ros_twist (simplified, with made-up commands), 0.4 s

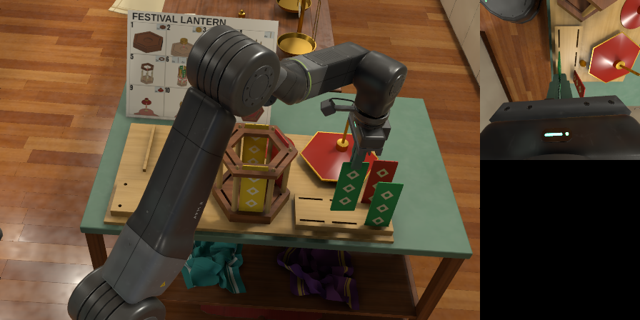R 609 -199 237, 0 0 -100, 84 55 0, 3. Base. Camera -237 -355 1039, 63 32 -71, 51 -86 6

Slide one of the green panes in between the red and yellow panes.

twist: {linear: {x: -0.021, y: 0.096, z: 0.104}, angular: {x: 0.00, y: -0.01, z: 0.66}}
gripper: {position: 0.000}
cmd_vel: {linear: {x: 0.000, y: 0.000}, angular: {z: 0.000}}
